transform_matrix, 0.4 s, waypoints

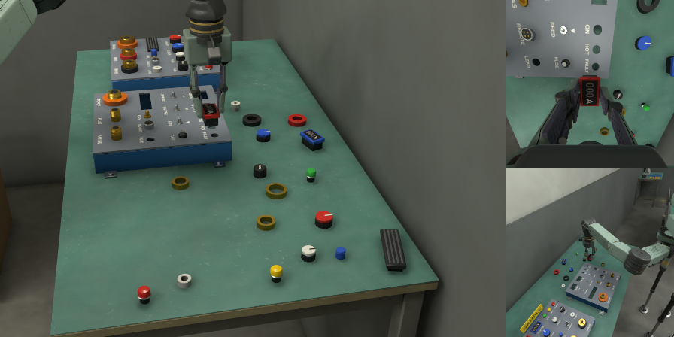R 702 -3 136, 0 -1 -100, 96 -29 0, 31. Base. Camera 220 -1000 664, 43 74 -52, 87 -50 1
matrix: 0.289 0.957 0.001 0.702 0.957 -0.289 -0.010 -0.003 -0.009 0.004 -1.000 0.136; gripper: 0.031
base: 0.000 0.000 0.000

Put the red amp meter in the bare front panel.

matrix: 0.298 0.955 0.004 0.756 0.955 -0.298 -0.003 0.134 -0.002 0.005 -1.000 0.147; gripper: 0.000
